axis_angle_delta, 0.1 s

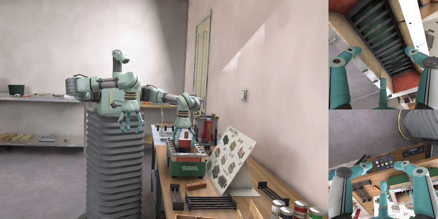R 546 -138 241, 1 0 -100, -26 96 0, 58, tips 0 -37 147, 32 18 147, -32 19 147. L 549 179 141, 0 -2 -100, 47 88 -2, 110, tips 0 63 147, 55 -32 147, -54 -31 146. Base. Camera 1809 -721 517, -84 52 -12, 52 85 4

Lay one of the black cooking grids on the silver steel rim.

right position: 0.0 0.0 0.0; gripper: 5.8; index: 0.0 0.0 0.0; middle: 0.0 0.0 0.0
left position: 0.0 0.1 2.3; gripper: 11.4; thumb: 0.0 0.3 0.0; index: 0.2 -0.1 0.0; middle: -0.3 -0.2 0.0
base: 0.0 0.0 0.0
